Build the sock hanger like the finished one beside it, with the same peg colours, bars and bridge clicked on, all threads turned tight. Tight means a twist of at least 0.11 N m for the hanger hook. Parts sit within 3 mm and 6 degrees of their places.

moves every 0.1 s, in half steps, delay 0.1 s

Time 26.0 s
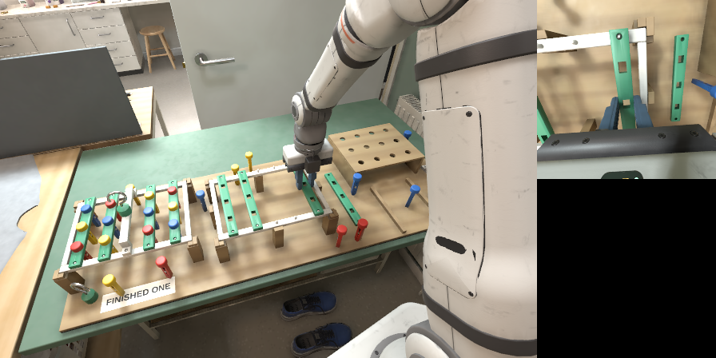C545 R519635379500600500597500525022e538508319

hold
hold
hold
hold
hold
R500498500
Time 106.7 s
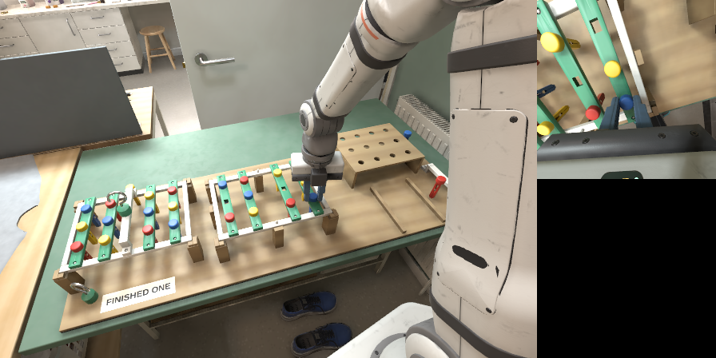C545 R523633366500600499600500501022e540503310

hold
R500506500
R500502500500500500515
R500500500
hold
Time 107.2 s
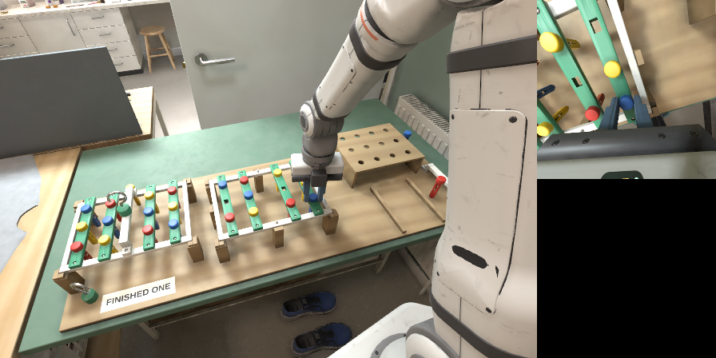C545 R523633366500600500600500501032e540503310

hold
R500498500
R500488500
R502478500
R506466500
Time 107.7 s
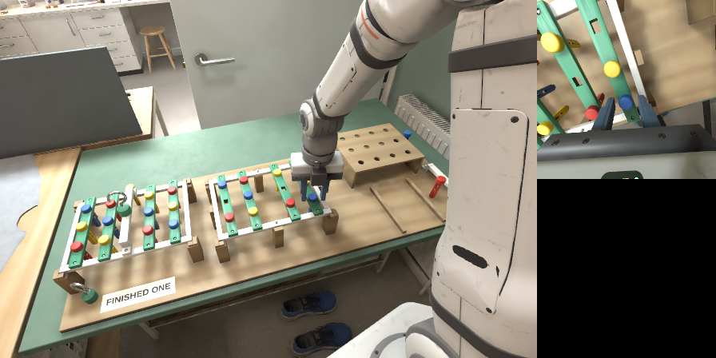C545 R523631366500600500600500501036e541502308

R514460503500498500500
R537470507500494500500
R563488513500488500500
R598500520500484500500
R620500526500480500500
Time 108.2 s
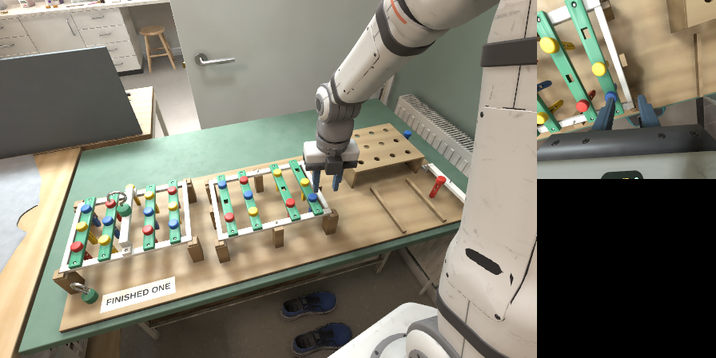C545 R535625368500600500600500508036e546500305

R637500527500478500500
R641500527500476500500
R643502527500476500500
R643504529502476498500
R643510529502476498500
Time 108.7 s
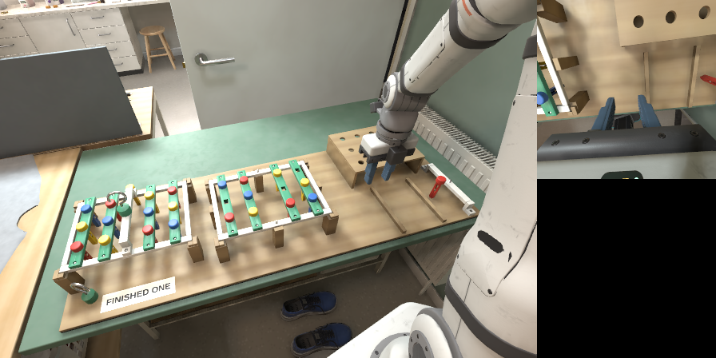C545 R570626375500600500596500528036e560502310

R643514529502476498500
R641518529500476498500
R635520527500478498500
R616520523500480500500
R592518519500484500500
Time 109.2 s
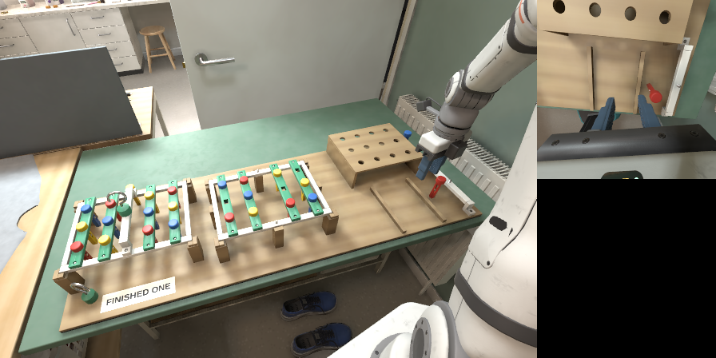C545 R604630382500600500589500546036e576509318

R559512513502490498500
R531506508
hold
R502500500
hold
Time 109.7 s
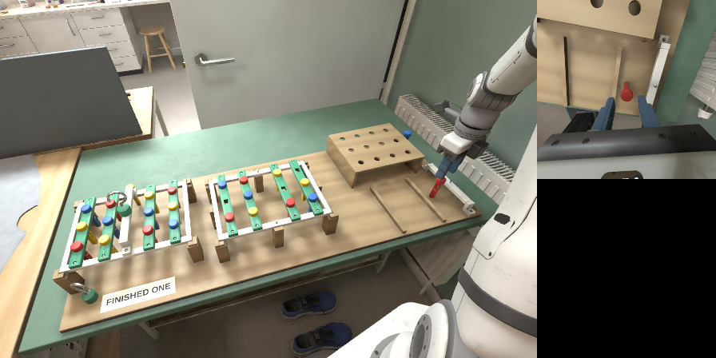C545 R612632384500600501587499550036e580512320

hold
R500504500
R500512500
R500524502
R500532502
R500528502
R500518500498500500480
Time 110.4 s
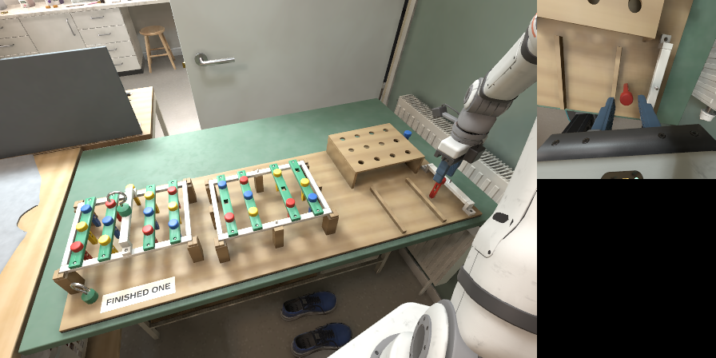C545 R612637384500600501587499550036e582514323

hold
R500502500500500500500
hold
hold
hold
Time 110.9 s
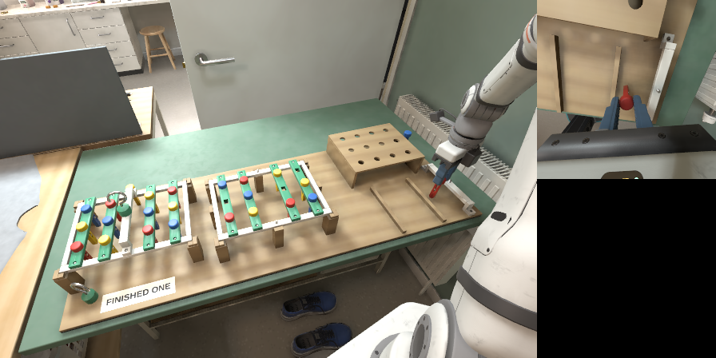C545 R612638384500600501587499550021e582515324

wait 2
R492488501
R482470501500502500500
R452436504500508500500
R422408506500512500500
R389392511500516500500
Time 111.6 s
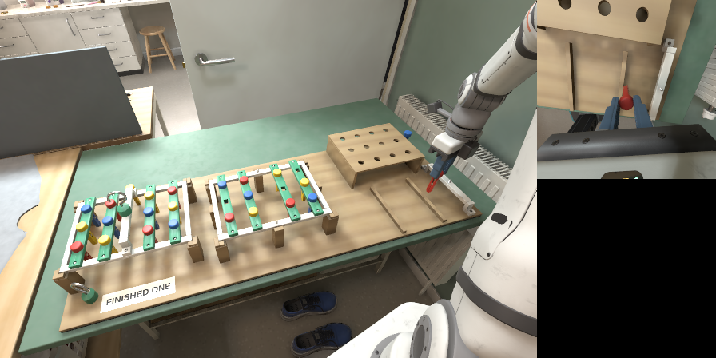C545 R604627385501600501589499546021e575509318

R367396513500518502500
R355424514498520502500
R350454512498522502500
R351480514498522502500
R351494514500522502500
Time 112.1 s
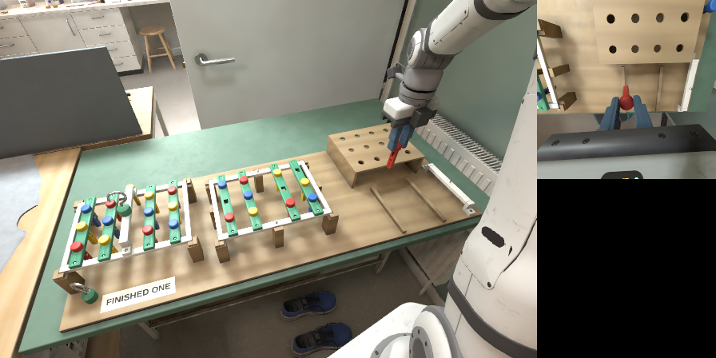C545 R568610388500600500596500530021e558502310

R351500514500522500500
R349504514500522500500
R351508514500522502500
R357512513500522502500
R375518514500520502500
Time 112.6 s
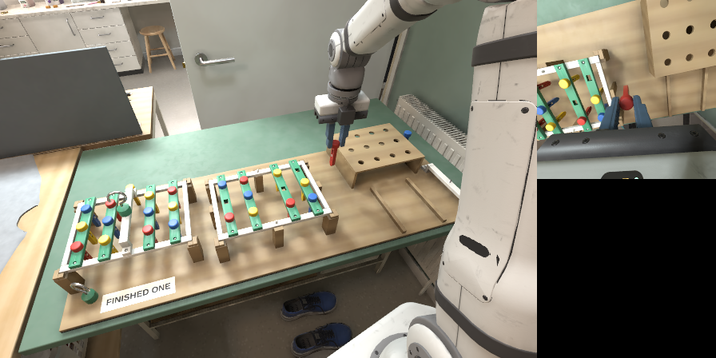C545 R531611391501600500599499511021e545504313

R399520512500516502500
R434516507
R466508503500504502500
R488504501
hold
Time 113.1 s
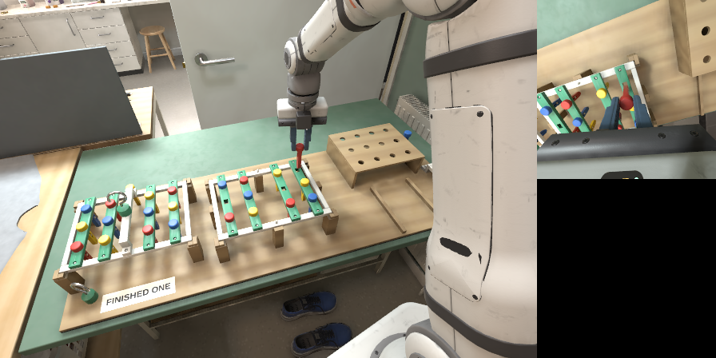C545 R515614393500600500600500503021e539506317

hold
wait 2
R500500500500494498500
R500500500498484498500
R500500498496468496500
R500500498492454495500
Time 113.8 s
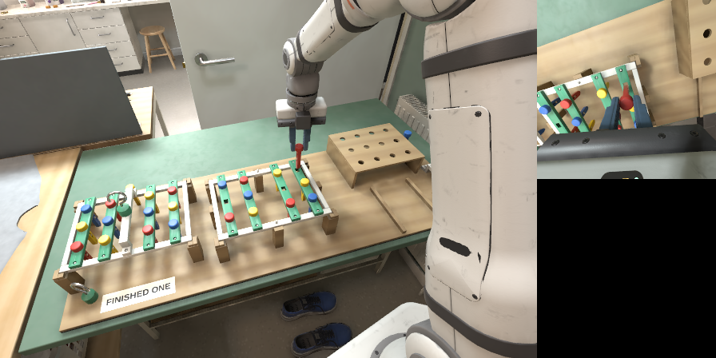C545 R515614393500600499599500510021e538507317

R500500498492444495500
R500500500492442495500
R500498500492442495500
R500498498491442493500
R500500498491442493500
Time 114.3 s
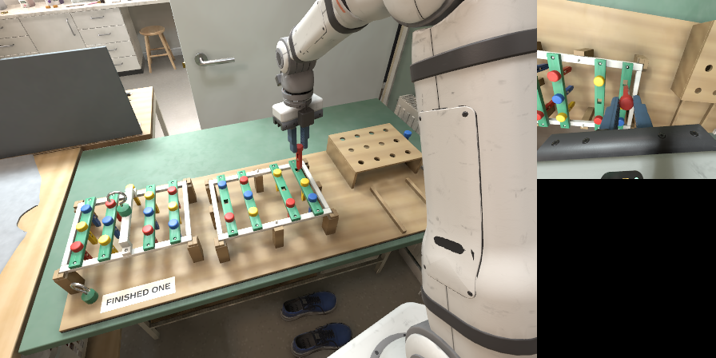C545 R515614392507600494583497556021e536509320

R500500500489442493500
R502500502489442493500
R502500500491442493500
R500500500492442495500
R500498500492442495500
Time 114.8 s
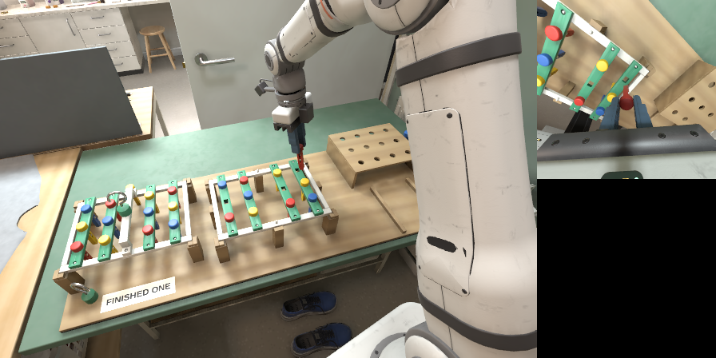C545 R515614392518598492545499589021e533510321

R500500502492442495500
R500500502492446495500
R500500500494460494500
R500500500496474496500
hold
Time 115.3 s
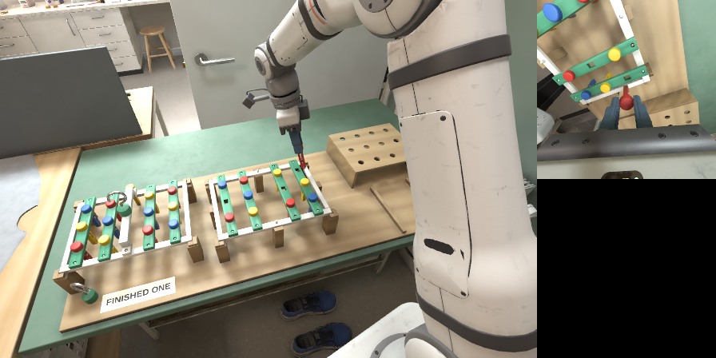C545 R515614393525597495503504600021e531511321

hold
hold
R500498500502506502500
R500498500502514502500
R502500500504530504500
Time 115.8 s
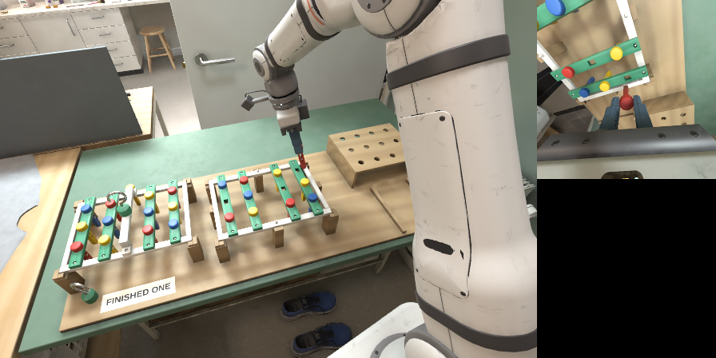C545 R515614393525597495504504600021e531511321

R500500498506544506500
R500500498509554507500
R500498498509556507500
R500500498509556507500
R500500500508554505500
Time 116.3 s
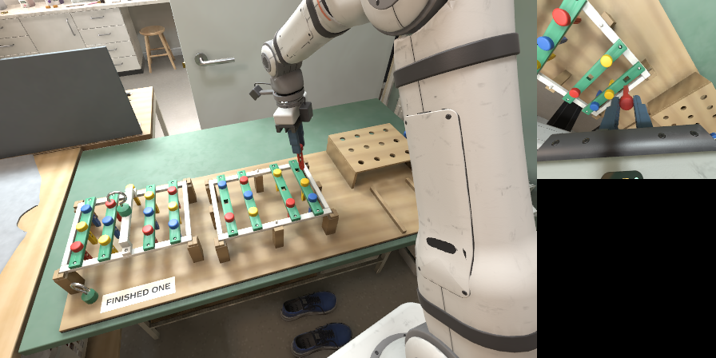C545 R515614392516598492546499589021e534510321

R500500500508554505500
R500498500509554507500
R500498500509556507500
R500498500511556507500
R500500500511554507500
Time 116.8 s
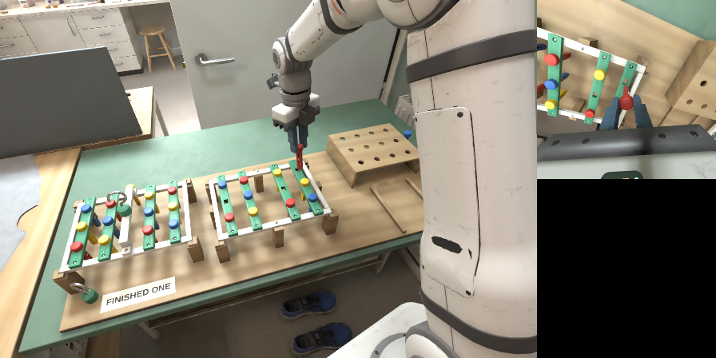C545 R515614393507600494582497557021e536508319

R500500500509554507500
R500500500508554505500
R500498502508552505500
R500500500506538506500
R502500500504524504500
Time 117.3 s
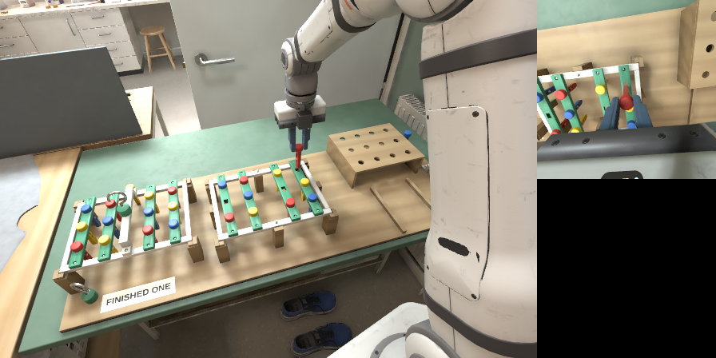C545 R515614393500600500599500516021e538507317

hold
R500498500500504500500
hold
hold
hold
R500502500
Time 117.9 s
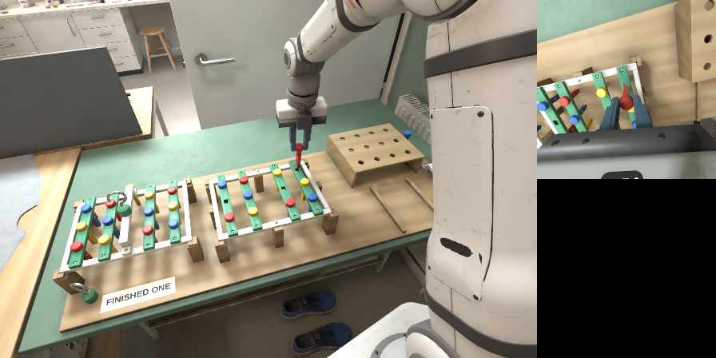C545 R515614393500600501599500511021e539506316

R500506500498502498500
R500510500498504498500
R500512500
R500512500
R500512500
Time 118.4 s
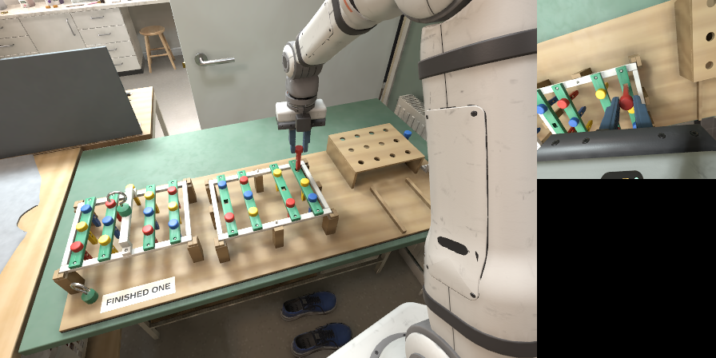C545 R515616393500600500600500509021e538507318

R500512500
R500512500
R500512500
R500510500
hold
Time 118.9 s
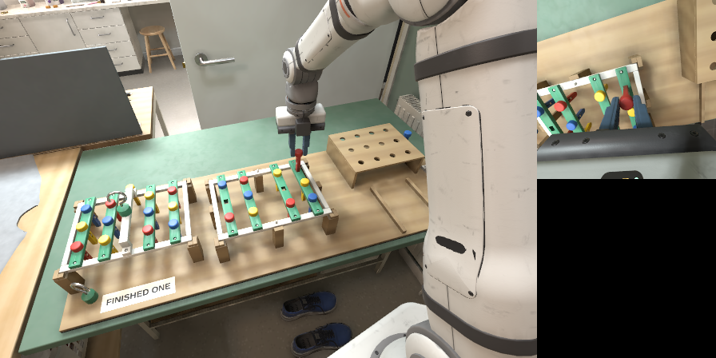C545 R515619393500600500600500509021e538508319

hold
hold
R502522500
R502544500
R502562500
R500562500
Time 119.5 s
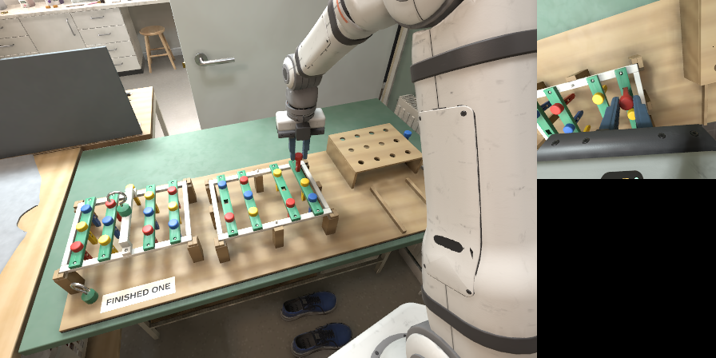C545 R515624393500600500600500509021e537510323

R500552498
R500538500
R502520500
R502510500
hold
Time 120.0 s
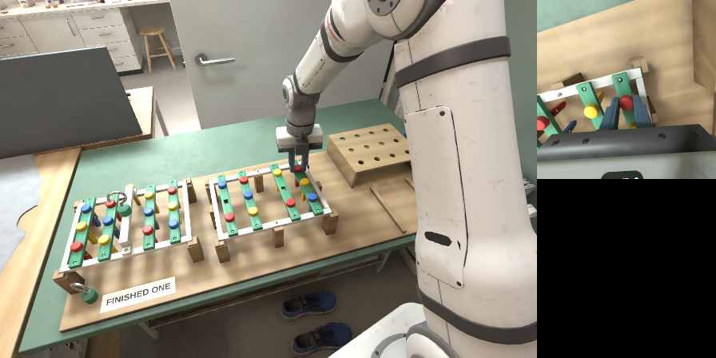C545 R515633393500600500600500509021e536513326

hold
R502506500
R502502500498500500515
R502500500
hold
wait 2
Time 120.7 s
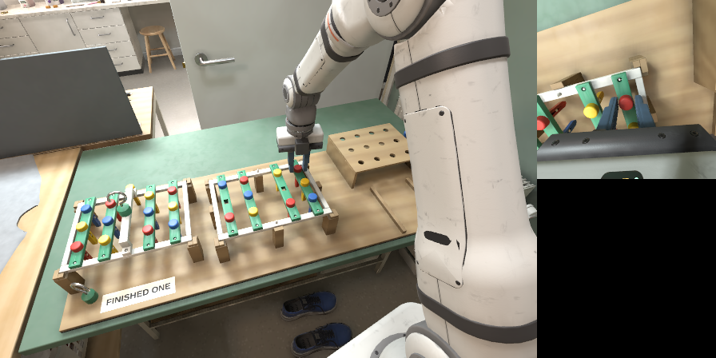C545 R516633393500600499600500509036e536513326

hold
R500498500
R500486500
R500474500
R506464504500504500500
R519464507500508500500
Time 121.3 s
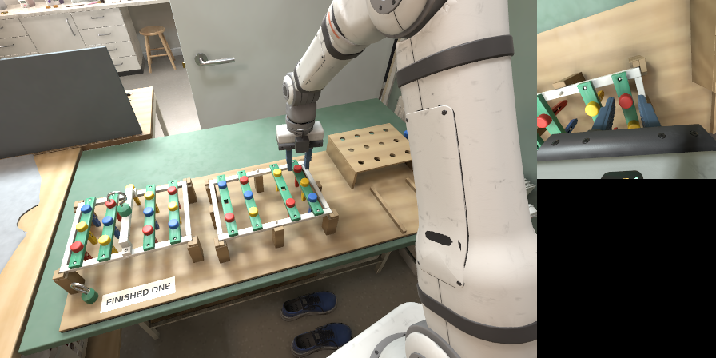C545 R516629393500600499600500509036e536511324

R546474522500520500500
R577490536500534500500
R611500553500548500500
R629502562500556500500
R638498565502558500500
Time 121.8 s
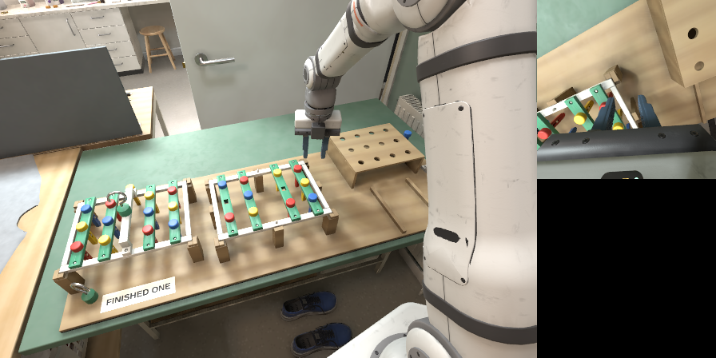C545 R533625402500600499598500482036e546513328

R640500565502560498500
R642502565500560498500
R642504567500562500500
R642510567502562500500
R642514567502560498500
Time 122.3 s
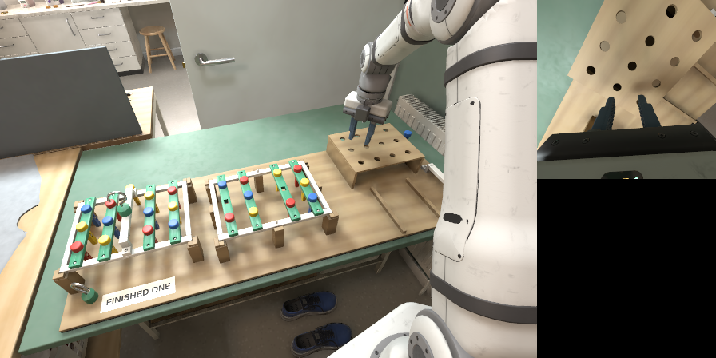C545 R569626418499600499576500435036e563523339

R640518565502560498500
R636520565502558498500
R621518557500552500500
R598516546500542500500
R563512531502528498500
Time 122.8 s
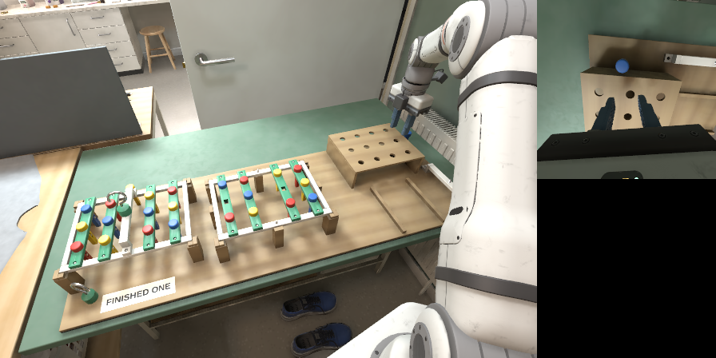C545 R602630433499600500536500407036e579542350

R532508518502514498500
R510502505
R502500502500502500500
hold
hold
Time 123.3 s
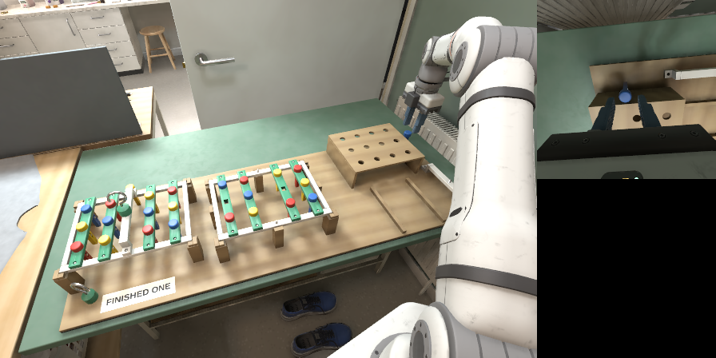C545 R609631436500600500526500403036e581546352

hold
R500500500500494500500
R500500500500486500500
R500500500500464500500
R500500500502442500500
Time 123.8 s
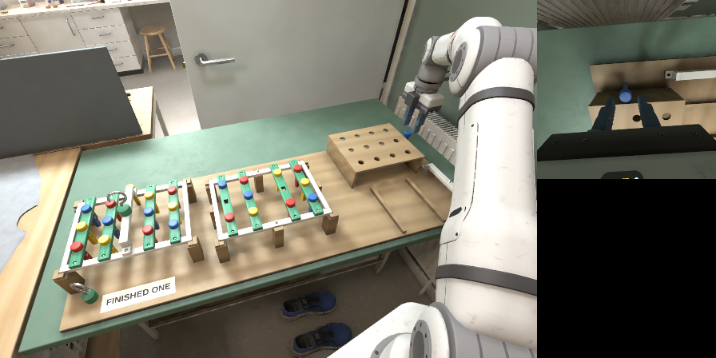C545 R609631437500600500532500405036e581546352

R500500500502420500500
R500498500500406500500
R500498500500398500500
R500500500500394500500
R500500500500394500500
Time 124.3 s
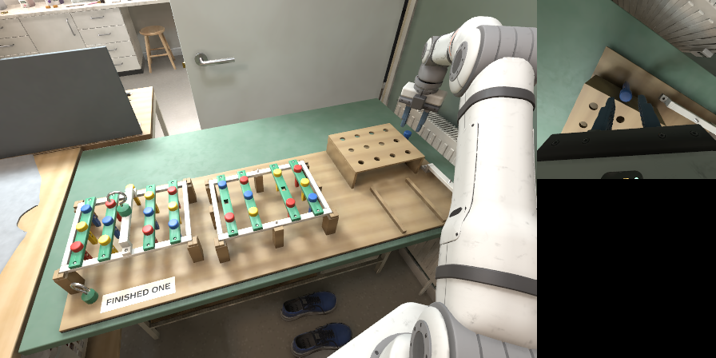C545 R608631437500600501588501453036e581545352

R500500500500394500500
R498500500500394500500
R500500500500394500500
R500498500500394500500
R500500500500396500500
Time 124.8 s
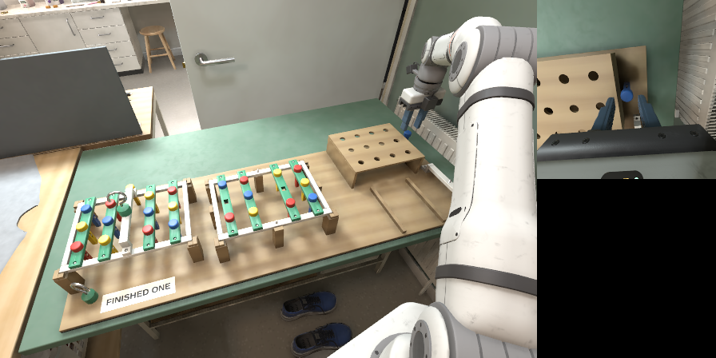C545 R608631437500600500591500542036e581546352

R500500500502396500500
R500500500502394500500
R500500500500394500500
R500504500500398500500
R498516500500410500500
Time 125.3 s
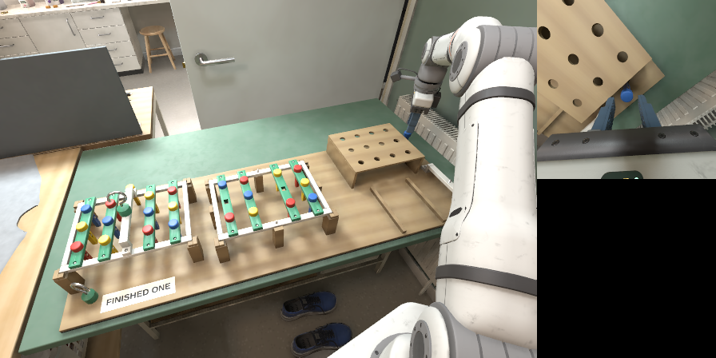C545 R608632437500600501522500598036e581546352

R500530500500424500500
R500532500500450500500
R500524502500474500480
R500512500502490500500
hold
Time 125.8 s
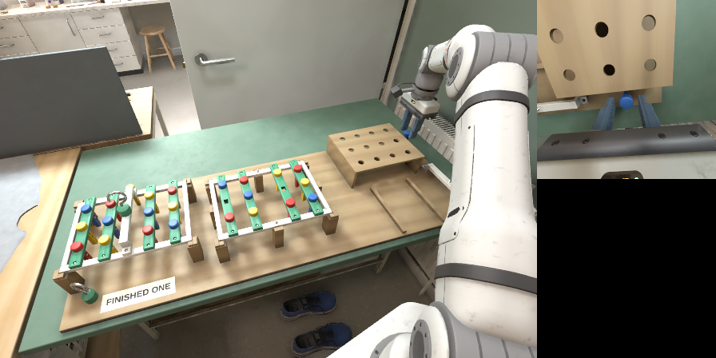C545 R608638437500600500475500597036e581548353

R500500500500500500500
hold
R500500500
hold
hold
R500488500
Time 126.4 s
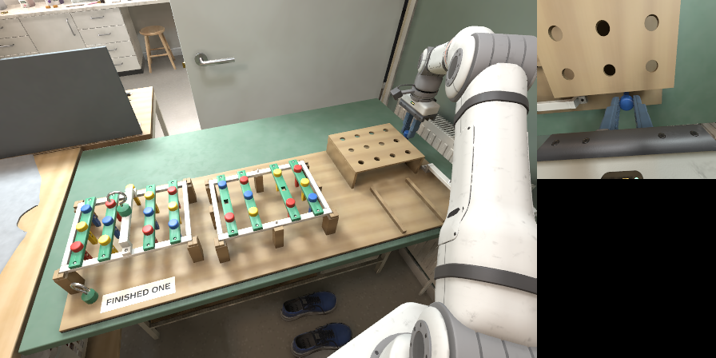C545 R608638437500600501474499597021e581549353

R500470500
R500436500
R500408498
R498392498
R494396494500502500500
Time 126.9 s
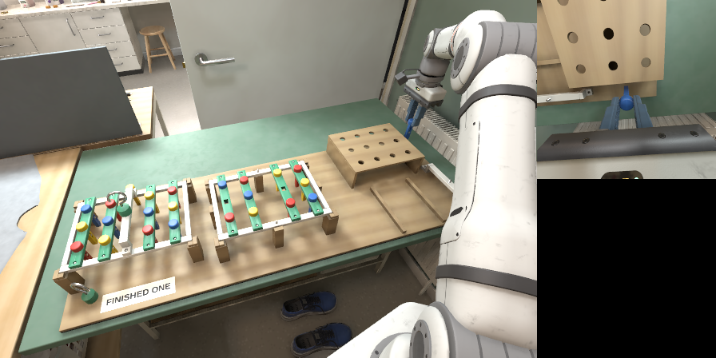C545 R608621437500600501474499597021e580542350

R477422486500510500500
R456452473500520500500
R422480454500534500500
R399492440500546500500
R380498429500554502500
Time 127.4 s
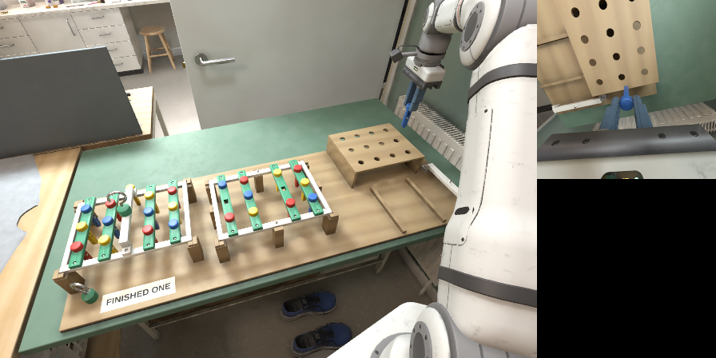C545 R594610429500600501496499600021e572527341

R376498426500556502500
R374500424498556502500
R374500424498556500500
R374500424500558500500
R374500424500558502500
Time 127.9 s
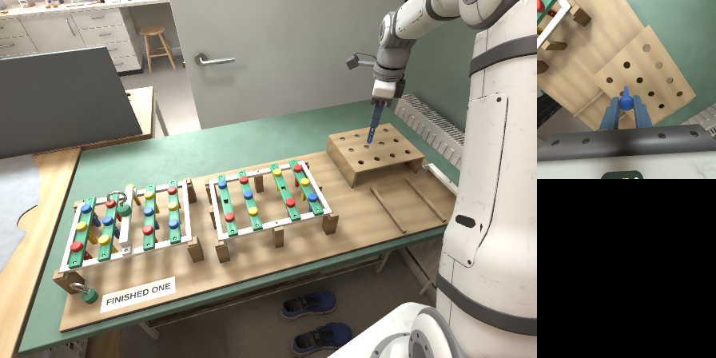C545 R562610410500600502544498590021e557511325

R374498424500558502500
R374498424500558502500
R374500426500558500500
R374500426500556502500
R374500426498556502500
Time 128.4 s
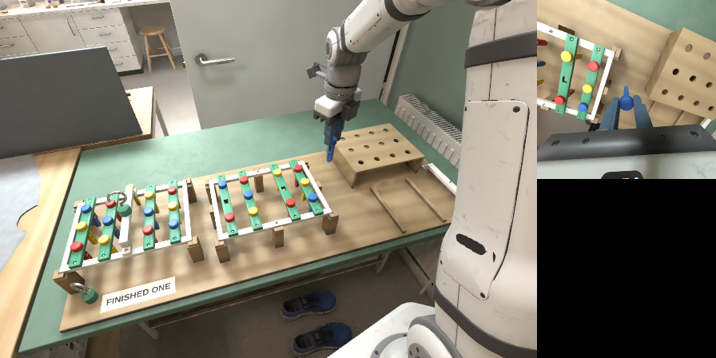C545 R530610391501600503582498558021e545503311

R378500428498556502500
R395506438500548500500
R416514451500538500500
R445518470500524502500
R471518484498514502500
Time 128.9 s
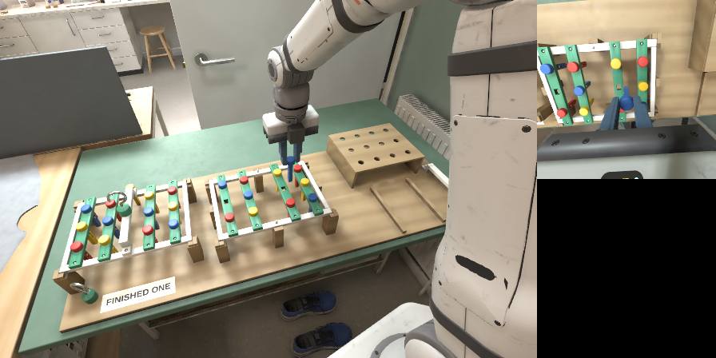C545 R506612376501600503597498524021e537501305

R490512495
R498506500500502500500
hold
hold
R500498500498492500500
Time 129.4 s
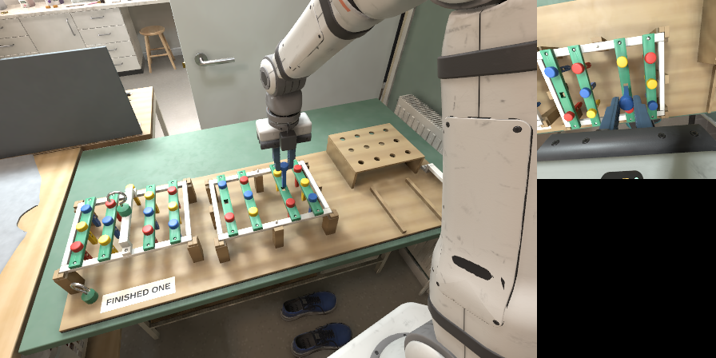C545 R505614376501600502598499522021e536501306

R500498502498486500500
R500500502496482500500
R500500502496482500500
hold
hold
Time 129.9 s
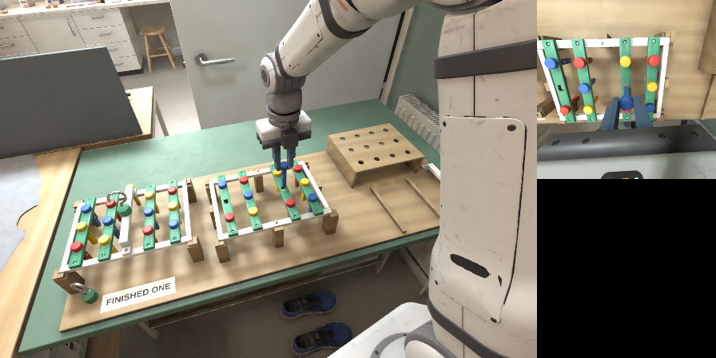C545 R505614376501600500594500534021e536502307

hold
R500502500
R500506500
R500510500
R500510500
R502512500
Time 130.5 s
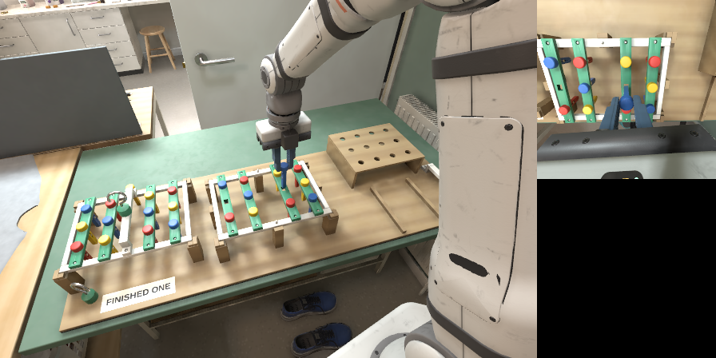C545 R505615376500600500594500534021e535502308

R502512498
R500512498
R500512500
R500512500
R500510500
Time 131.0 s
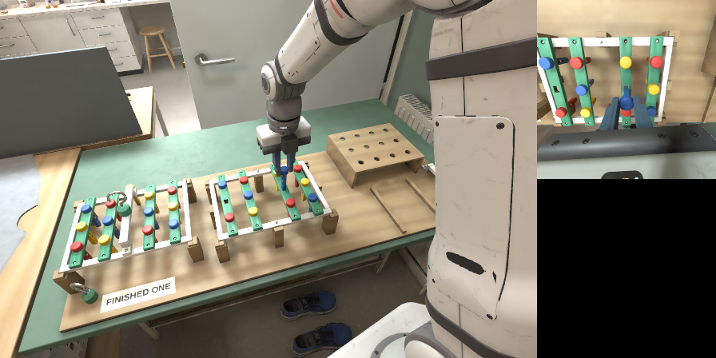C545 R505618376500600500594500534021e535503309

hold
hold
hold
R502522500
R502544500
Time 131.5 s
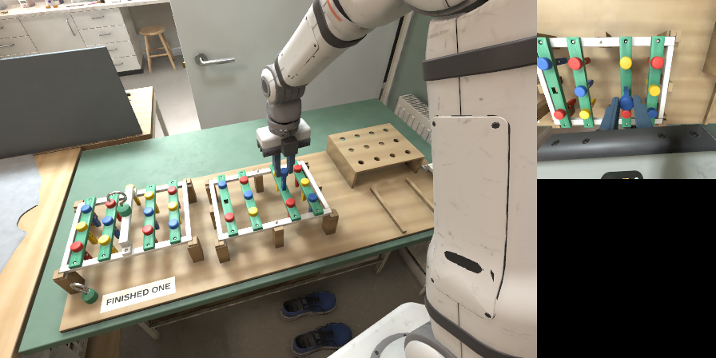C545 R505620376500600500594500534021e534504310

R500562500
R500564500
R500552500
R500538502
R500520502
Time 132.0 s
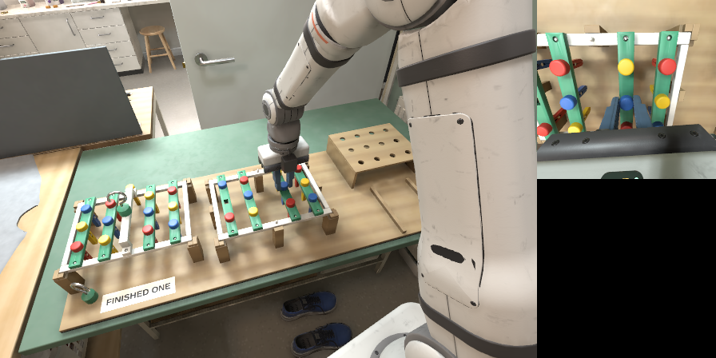C545 R505633376500600499594500534022e531508317

hold
hold
R502506500
R502500502500500500515
hold
hold
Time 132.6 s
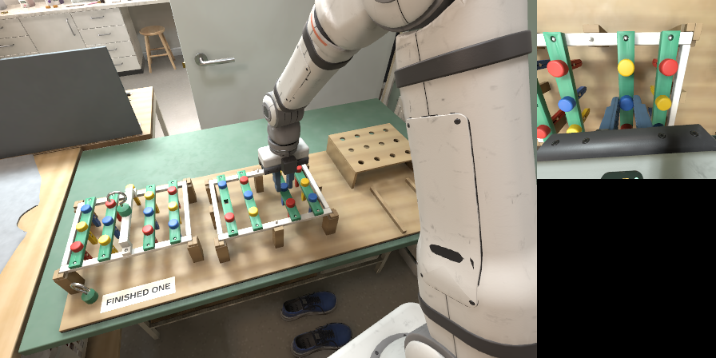C545 R505633376500600499594500534027e531508317

hold
R498496498
R500488500
R500476500
R496466500
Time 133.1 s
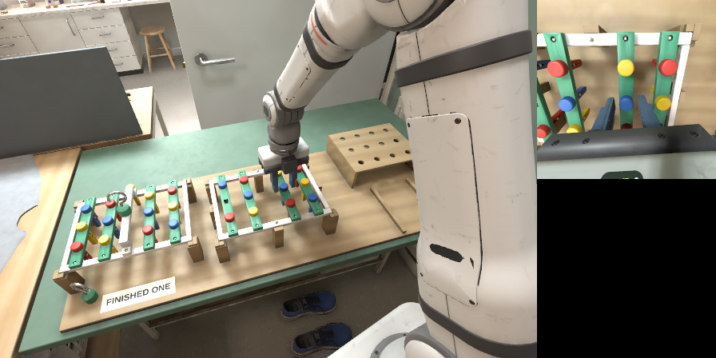C545 R505631376500600500594500534036e532507315

R484462499
R460472501502504502500
R432488505504508502500
R398500508506512502500
R372502510506514502500
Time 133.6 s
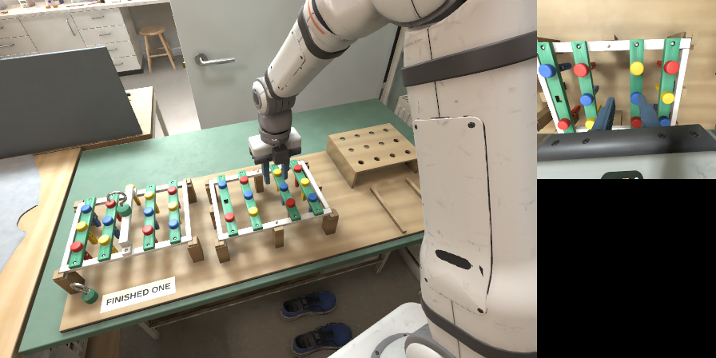C545 R495625377500600501595500530036e527507313

R358500511506516504500
R356500511508518503500
R356500511508518503500
R354500510508516501500
R354500512508516501500
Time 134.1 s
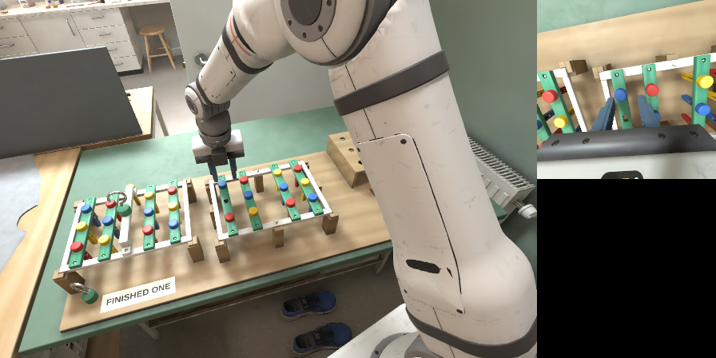C545 R460625379499600508599500516036e509517316

R354500512508516503500
R356500511508516503500
R356498511508516501500
R356500511508518501500
R362500511508516501500
